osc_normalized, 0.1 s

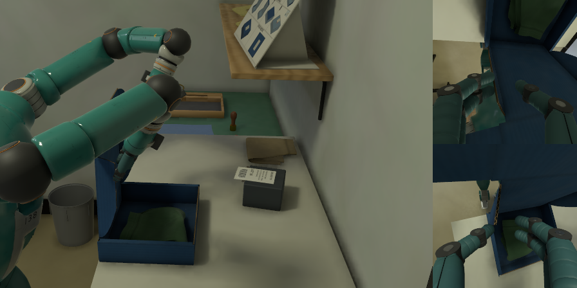R 398 -117 251, -42 29 -86, 17 96 24, 30, tips 0 -25 145, 12 23 147, -12 22 147. L 394 141 252, -42 -30 -86, 17 -95 25, 30, tips 0 24 146, 12 -23 146, -12 -22 146. Base. Camera 594 -1053 765, 1 90 -43, 100 1 4

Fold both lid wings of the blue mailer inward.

[0.021, -0.002, 0.000, 0.012, -0.010, -0.019, 0.54, 0.000, 0.000, 0.000, 0.000, 0.000, 0.000, 0.000, 0.000, 0.000, 0.024, 0.002, 0.000, -0.014, -0.009, 0.011, 0.53, 0.000, 0.000, 0.000, 0.000, 0.000, 0.000, 0.000, 0.000, 0.000, 0.000, 0.000, 0.000]
